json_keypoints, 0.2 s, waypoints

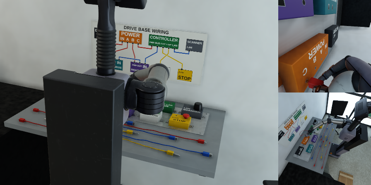R 675 145 72, 67 2 -75, 0 100 2, 3, tips 13 27 104, 13 49 105, 5 38 53, -8 36 47. Base. Camera -851 -412 735, 88 28 -38, 32 -94 5
{"arm": {"points": [594.7, 143.3, 161.0, 674.7, 133.9, 71.3, 674.7, 157.1, 71.8], "thumb": [12.6, 27.4, 104.0], "index": [13.3, 48.6, 105.3], "middle": [5.4, 38.0, 53.1], "ring": [-8.3, 35.7, 47.1]}, "base": [0.0, 0.0, 0.000]}

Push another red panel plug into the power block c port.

{"arm": {"points": [594.6, 143.0, 156.4, 674.4, 135.1, 66.6, 674.3, 155.1, 67.0], "thumb": [16.6, 55.4, 91.0], "index": [18.3, 21.6, 91.3], "middle": [5.4, 37.4, 53.6], "ring": [-8.3, 35.8, 47.0]}, "base": [0.1, 0.0, 0.000]}
